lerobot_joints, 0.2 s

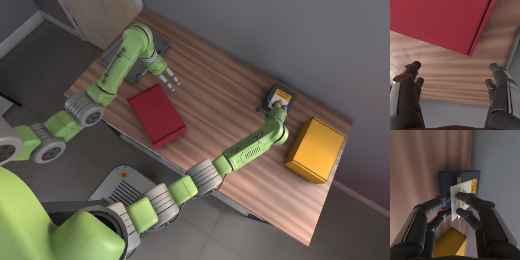R joints 24 42 25 29 43 -61 -19, 813 -429 80, 77 4 -64, 64 3 77, 6, tips 18 -12 147, 18 10 147, -18 9 147, -18 -10 147. L joints -10 15 64 43 67 -142 -29, 612 62 136, 17 -21 -96, 17 97 -18, 126, tips 18 74 146, 18 -74 147, -18 -74 146, -18 74 146. Torso joints 658. Base. Camera 244 -286 947, 29 12 -95, 56 -82 7
{"right_j1.pos": 24.1, "right_j2.pos": 42.3, "right_j3.pos": 24.8, "right_j4.pos": 28.9, "right_j5.pos": 42.9, "right_j6.pos": -60.9, "right_j7.pos": -18.9, "right_grip.pos": 4, "right_thumb_x.pos": 18.3, "right_thumb_y.pos": -11.5, "right_thumb_z.pos": 146.6, "right_index_x.pos": 18.4, "right_index_y.pos": 10.1, "right_index_z.pos": 146.9, "right_middle_x.pos": -18.4, "right_middle_y.pos": 9.5, "right_middle_z.pos": 147.2, "right_ring_x.pos": -18.4, "right_ring_y.pos": -9.7, "right_ring_z.pos": 147.0, "left_j1.pos": -9.7, "left_j2.pos": 15.4, "left_j3.pos": 63.7, "left_j4.pos": 43.5, "left_j5.pos": 66.6, "left_j6.pos": -142.4, "left_j7.pos": -28.8, "left_grip.pos": 100, "left_thumb_x.pos": 18.4, "left_thumb_y.pos": 74.4, "left_thumb_z.pos": 146.3, "left_index_x.pos": 18.4, "left_index_y.pos": -74.1, "left_index_z.pos": 146.7, "left_middle_x.pos": -18.4, "left_middle_y.pos": -73.9, "left_middle_z.pos": 146.3, "left_ring_x.pos": -18.4, "left_ring_y.pos": 73.6, "left_ring_z.pos": 146.2, "t1.pos": 657.9, "forward.pos": 0.0, "left.pos": 0.0, "turn_left.pos": 0.0}

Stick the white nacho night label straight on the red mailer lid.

{"right_j1.pos": 24.1, "right_j2.pos": 42.6, "right_j3.pos": 24.5, "right_j4.pos": 28.7, "right_j5.pos": 42.9, "right_j6.pos": -60.7, "right_j7.pos": -19.0, "right_grip.pos": 1, "right_thumb_x.pos": 18.3, "right_thumb_y.pos": -8.4, "right_thumb_z.pos": 145.6, "right_index_x.pos": 18.4, "right_index_y.pos": 5.7, "right_index_z.pos": 145.4, "right_middle_x.pos": -18.4, "right_middle_y.pos": 3.0, "right_middle_z.pos": 145.3, "right_ring_x.pos": -18.4, "right_ring_y.pos": -4.2, "right_ring_z.pos": 145.6, "left_j1.pos": -9.7, "left_j2.pos": 15.5, "left_j3.pos": 63.6, "left_j4.pos": 43.4, "left_j5.pos": 66.5, "left_j6.pos": -142.4, "left_j7.pos": -28.8, "left_grip.pos": 100, "left_thumb_x.pos": 18.4, "left_thumb_y.pos": 74.5, "left_thumb_z.pos": 146.7, "left_index_x.pos": 18.4, "left_index_y.pos": -73.8, "left_index_z.pos": 146.9, "left_middle_x.pos": -18.4, "left_middle_y.pos": -73.8, "left_middle_z.pos": 146.4, "left_ring_x.pos": -18.4, "left_ring_y.pos": 73.7, "left_ring_z.pos": 146.2, "t1.pos": 657.9, "forward.pos": 0.1, "left.pos": 0.2, "turn_left.pos": 0.0}
